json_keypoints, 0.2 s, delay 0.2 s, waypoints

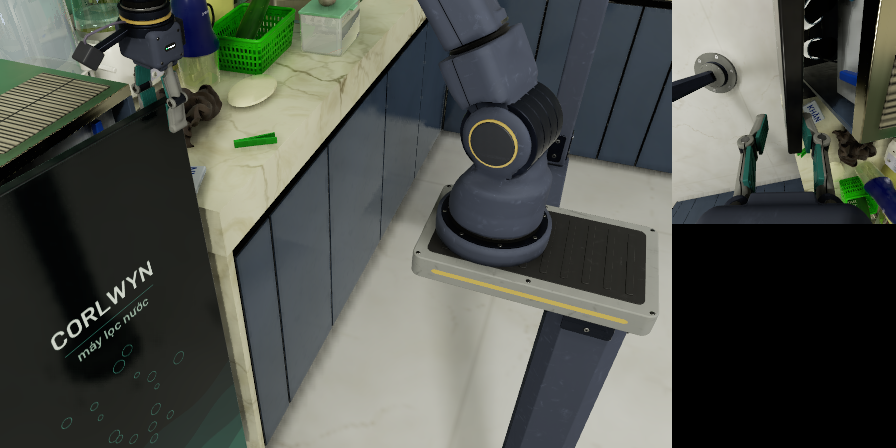R 582 -17 1044, 6 -1 -100, 98 -18 6, 42. Camera 66 569 1440, 31 -71 -63, -92 -39 -1
{"arm": {"points": [574.7, -16.2, 1163.4, 551.6, -11.7, 1041.7, 612.2, -23.0, 1045.5]}}

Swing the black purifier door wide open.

{"arm": {"points": [520.4, -2.9, 1162.8, 499.4, 5.5, 1042.9, 541.4, -9.8, 1042.8]}}
